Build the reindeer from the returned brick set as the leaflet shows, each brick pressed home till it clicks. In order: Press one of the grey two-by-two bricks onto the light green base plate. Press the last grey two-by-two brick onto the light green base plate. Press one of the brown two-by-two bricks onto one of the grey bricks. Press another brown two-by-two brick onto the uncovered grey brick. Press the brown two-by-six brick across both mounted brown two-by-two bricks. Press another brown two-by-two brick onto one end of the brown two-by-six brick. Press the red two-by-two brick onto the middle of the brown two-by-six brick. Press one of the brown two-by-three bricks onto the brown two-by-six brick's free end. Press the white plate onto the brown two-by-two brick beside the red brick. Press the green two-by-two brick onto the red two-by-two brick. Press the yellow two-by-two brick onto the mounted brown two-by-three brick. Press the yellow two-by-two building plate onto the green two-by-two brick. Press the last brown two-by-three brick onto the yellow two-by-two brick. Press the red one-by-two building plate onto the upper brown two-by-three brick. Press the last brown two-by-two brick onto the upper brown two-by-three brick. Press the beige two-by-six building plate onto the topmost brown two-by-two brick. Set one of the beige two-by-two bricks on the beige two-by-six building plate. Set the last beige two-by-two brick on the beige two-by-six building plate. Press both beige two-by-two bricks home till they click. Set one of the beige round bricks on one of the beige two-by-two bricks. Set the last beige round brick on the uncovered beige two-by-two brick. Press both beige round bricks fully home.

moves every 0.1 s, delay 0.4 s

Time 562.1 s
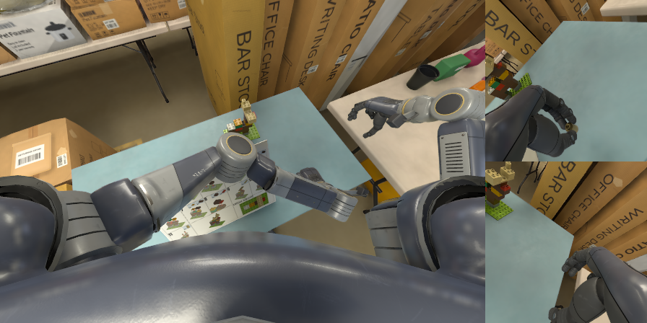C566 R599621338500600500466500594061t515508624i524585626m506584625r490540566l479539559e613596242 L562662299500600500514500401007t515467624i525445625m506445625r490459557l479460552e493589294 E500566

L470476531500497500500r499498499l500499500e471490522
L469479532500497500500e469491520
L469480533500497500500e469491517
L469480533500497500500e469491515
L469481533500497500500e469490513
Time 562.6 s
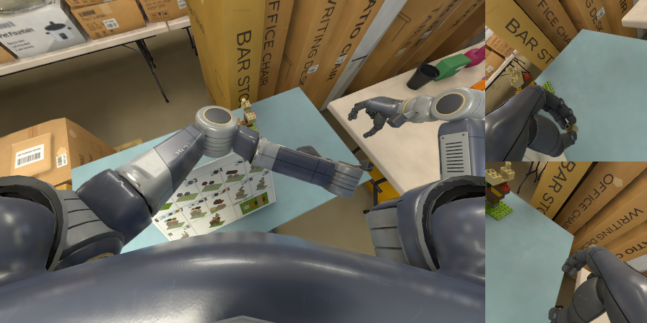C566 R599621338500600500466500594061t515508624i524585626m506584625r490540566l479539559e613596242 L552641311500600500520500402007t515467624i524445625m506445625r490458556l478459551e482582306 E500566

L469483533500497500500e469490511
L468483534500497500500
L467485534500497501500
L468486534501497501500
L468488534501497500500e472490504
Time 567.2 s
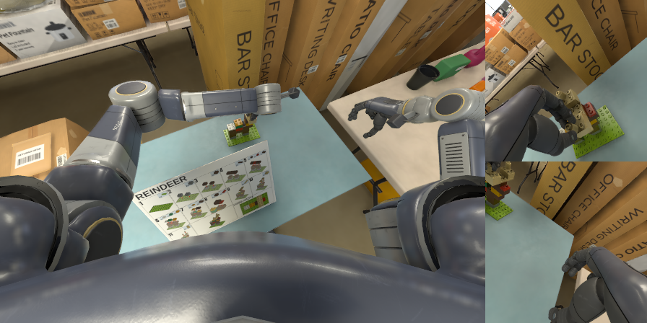C566 R599621338500600500466500594061t515508624i524585626m506584625r490540566l479539559e614596242 L508634359497600503534503406008t515467625i523445626m507444626r490457556l478458551e441577318 E500566

L499500500
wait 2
L499500499t502491497i499506498m499503498
L499499498t501497499i500502499m500501499
Lt500501500i500499500m500499500
L499498499t500502500i499498500m501498500
L499490499t500503500i500497500m500497500
L498482500500499499500t500504500i500496500m500496500
L494482508500496499500t500511500i500486500m500487500r500502504l501502503
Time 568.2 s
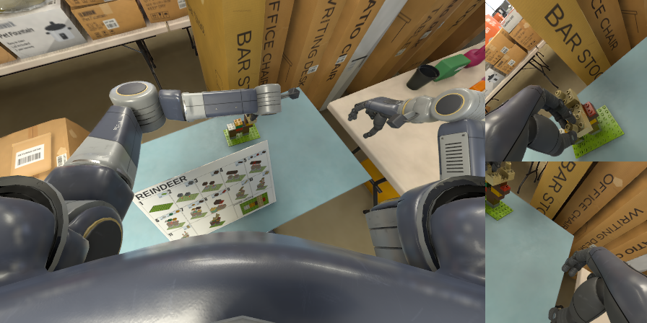C566 R600621338500600500466500594061t515508624i524585626m506584625r490540566l479539559e614596242 L508634359497600503534503406008t515468624i524445626m506444626r490457556l478458551e441577318 E500566

L490487516499494498500t500517500i500482500m500480500r500501503l500501503e499491503
L490494518499494498500t500523500i500477500m499480500r500502507l501502505
L491501515500495498500t501515499i500482499m499482499r500501504l500501503
L495504508500497499500t501507499r500500504l500500502
L498504501t500501500m500494500r500500502l500500502
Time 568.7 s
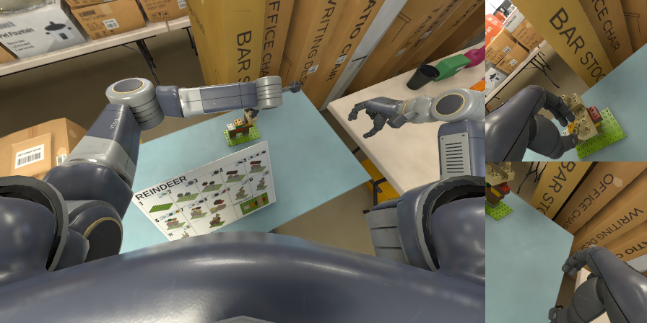C566 R599621338500600500466500594061t515508624i524585626m506584625r490540566l479539559e614596242 L507628360497600502537503407021t514474625i524438626m507438626r490457556l478459551e441575318 E500566

L499502498r500500502
Lr500500502
Lr500500502l501500502
hold
Lr500501501
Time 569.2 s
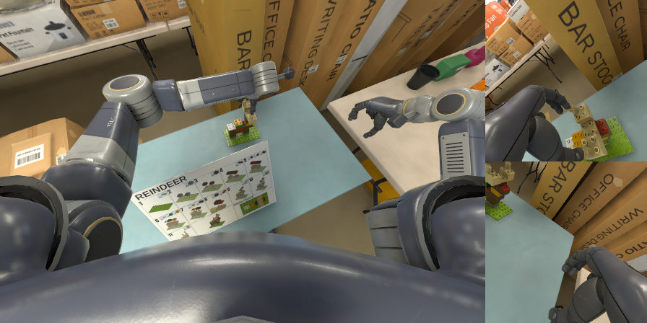C566 R600621338500600500466500594061t515508624i524585626m506584625r490540566l479539559e614596242 L504628367500600501544501410066t515494624i523413625m506413625r490459563l478460556e440574318 E500566

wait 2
L499500499l500501500
L499504498
L499507498
L499506498
L498506498
L498507498i500503501
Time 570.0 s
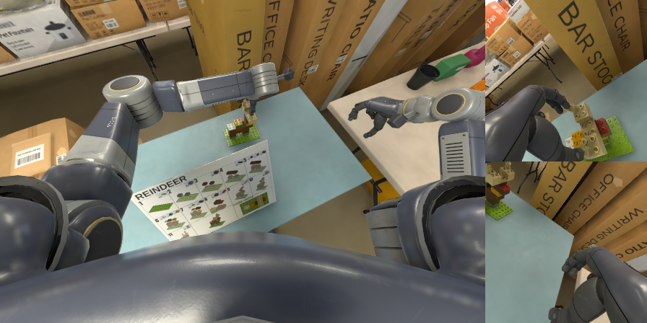C566 R599621338500600500466500594061t515508624i524585626m506584625r490540566l479539559e614596242 L504628367500600501544501410066t515494625i523413625m506412626r490460566l479461559e440574318 E500566

L498508498t501500500
L498508497i500504501
Li500505501
L499505499
L499502500i499506501
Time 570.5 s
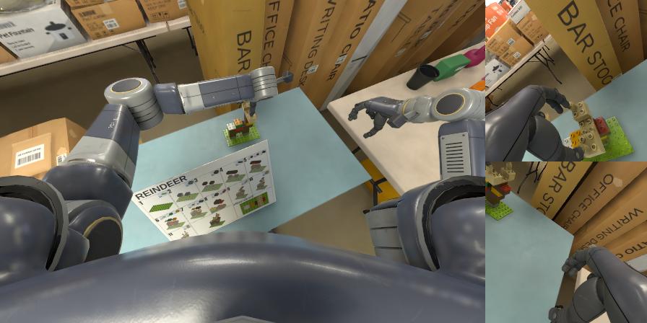C566 R600621338500600500466500594061t515508624i524585626m506584625r490540566l479539559e614596242 L504630367500600503544502410067t515493625i524410625m506412626r490460566l478461559e440575318 E500566

L499498499t500501500i499506500
L499496499
L499496499
Li500498500
Li500497500
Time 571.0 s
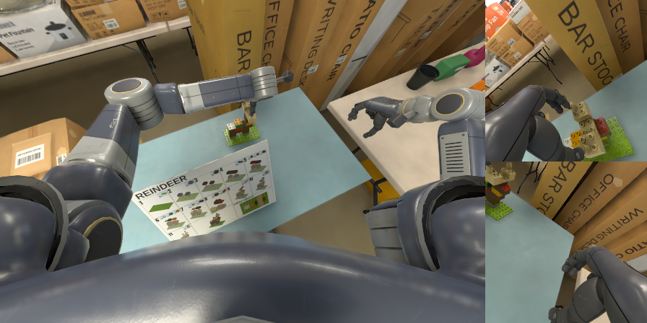C566 R599621338500600500466500594061t515508624i524585626m506584625r490540566l479539559e614596242 L504630367500600503544502410067t515494625i524411626m506412626r490460566l478461559e440575318 E500566

hold
L499498499t500497500i500501500m500503500
L499491499500502500500t500493500i500503500m500504500r500500499e498492502
L499483499500505500500t500497500i500502500m500503500r501500500
L499474499500507500500t500490499i500504499m500505499r500500499
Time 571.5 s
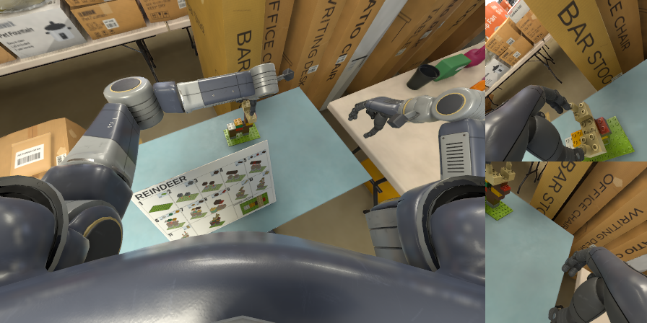C566 R600621338500600500466500594061t515508624i524585626m506584625r490540566l479539559e614596242 L504629367500600501544501410066t515494625i523415626m506412626r490460566l478461559e440574318 E500566

L499466499500510500500t500501500i500499500m500500499r500500501
L498459499500512499500m500499500e486480502
L499456498499513499500t500505500e487477502
L499459499499513500500e490480501
L499465499499511500500e492485500
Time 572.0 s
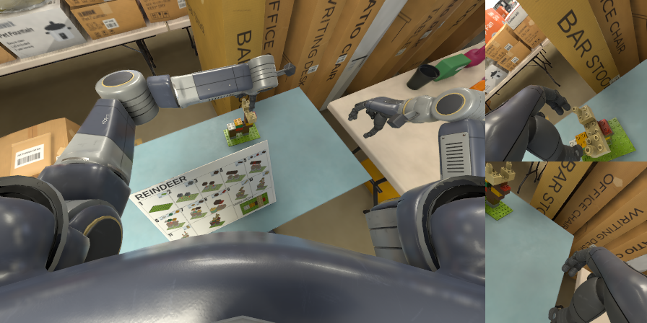C566 R599621338500600500466500594061t515508624i524585626m506584625r490540566l479539559e614596242 L504622367500600501538501407057t515488624i523417626m506417625r490460566l478461559e438570319 E500566

L499474499500507500500e495489500
L499484498500505500500e497493500
L499491499e498495500
hold
hold
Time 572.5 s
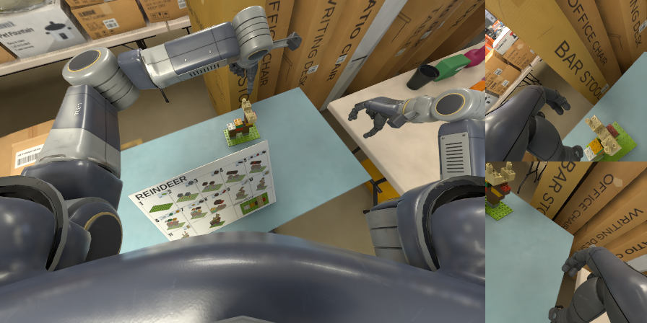C566 R600621338500600500466500594061t515508624i524585626m506584625r490540566l479539559e614596242 L504602367500600500517500401060t515491624i523415626m506416625r490460566l478461559e432560320 E500566

hold
hold
hold
hold
hold
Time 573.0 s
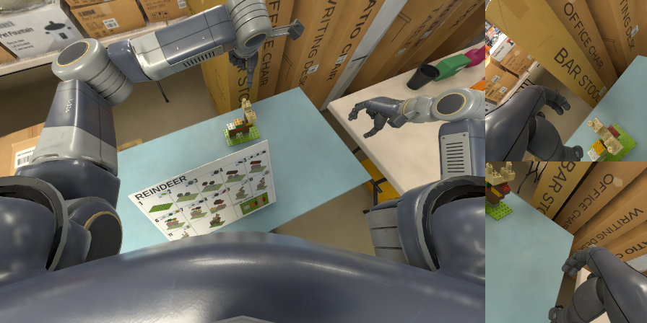C566 R600621338500600500466500594061t515508624i524585626m506584625r490540566l479539559e614596242 L504595367500600500511500401060t515491624i523415626m506416625r490460566l478461559e431557320 E500566

hold
hold
hold
hold
hold
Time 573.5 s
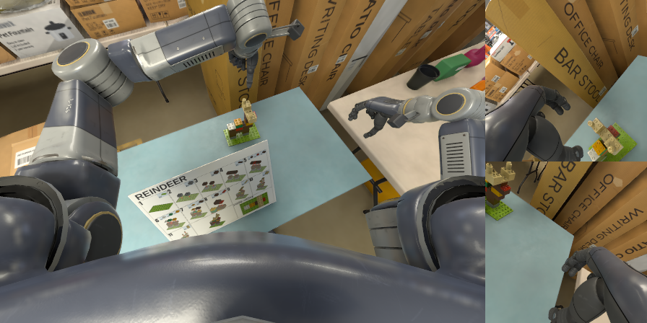C566 R600621338500600500466500594061t515508624i524585626m506584625r490540566l479539559e614596242 L504595367500600500511500401060t515491624i523415626m506416625r490460566l478461559e431557320 E500566

done
